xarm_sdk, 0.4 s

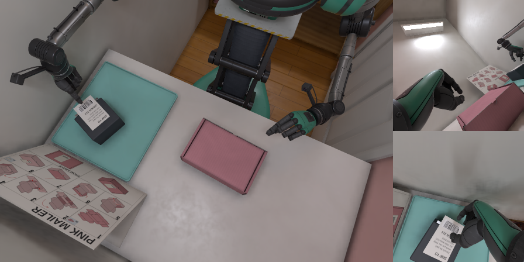R 527 -456 926, 29 41 -86, -33 -80 -50, 22, tips 15 21 125, 15 72 126, 6 44 74, -10 40 66, -21 39 60. L 394 186 948, 68 -59 -43, -31 29 -90, 0, tips 15 -38 124, 16 -56 125, 6 -44 74, -10 -40 66, -22 -39 60. Base. Camera 685 61 1696, -26 -12 -96, -39 92 -1
right.set_servo_cartesian([526.5, -456.2, 925.5, -150.0, -5.5, -25.6])
right.set_gripper_position(195)
right.move_thumb(14.8, 21.1, 124.6)
right.move_index(14.8, 72.1, 125.6)
right.move_middle(6.5, 44.0, 74.4)
right.move_ring(-9.6, 40.3, 66.1)
right.move_little(-21.4, 39.1, 59.6)
left.set_servo_cartesian([393.9, 185.8, 947.9, -115.4, 0.8, -131.5])
left.set_gripper_position(0)
left.move_thumb(15.0, -37.7, 124.4)
left.move_index(16.5, -55.8, 125.2)
left.move_middle(6.2, -43.8, 74.2)
left.move_ring(-9.7, -40.1, 66.2)
left.move_little(-21.6, -39.2, 59.7)
base.move(0.0, 0.0, 0.0)

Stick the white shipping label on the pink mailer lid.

right.set_servo_cartesian([527.0, -458.9, 888.0, -150.4, -4.6, -25.0])
right.move_thumb(14.8, 20.9, 124.6)
right.move_index(14.3, 72.5, 125.3)
right.move_middle(6.4, 44.1, 74.5)
right.move_ring(-9.6, 40.4, 66.2)
right.move_little(-21.2, 39.1, 60.1)
left.set_servo_cartesian([394.1, 185.7, 948.0, -115.4, 0.8, -131.6])
left.move_thumb(15.0, -37.8, 124.4)
left.move_index(16.5, -55.9, 125.2)
left.move_middle(5.9, -43.8, 74.5)
left.move_ring(-9.8, -40.2, 66.8)
left.move_little(-21.3, -39.3, 59.3)
base.move(0.1, 0.0, 0.0)
